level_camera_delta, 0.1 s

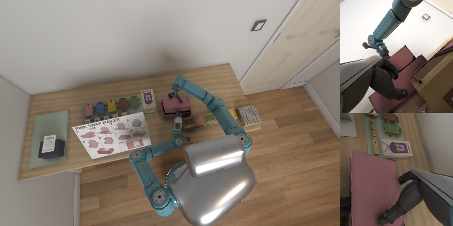R 71 1057 589, 37 88 -30, -68 47 56, 96, tips 15 -13 122, 20 105 124, 4 106 125. L 87 1091 466, -1 65 76, 1 76 -65, 47, tips 15 -15 124, 21 -78 125, 5 -75 124. Base. Camera 1151, 2 91 41, 100 -2 0

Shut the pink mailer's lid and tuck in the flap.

R505513494508499510494t503507502i504498500m500500500 L498496500500499500510t500500500i499496501m499484502 B500500500
